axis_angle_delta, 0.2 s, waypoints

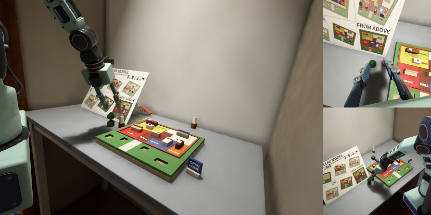R 383 266 114, 44 24 -87, 67 -73 14, 48. Base. Camera 109 -352 283, 66 71 -24, 74 -66 10

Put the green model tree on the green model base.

position: -0.7 1.1 -0.9; rotation: 0.87 0.30 -0.38 6.6
base: 0.0 0.0 0.0
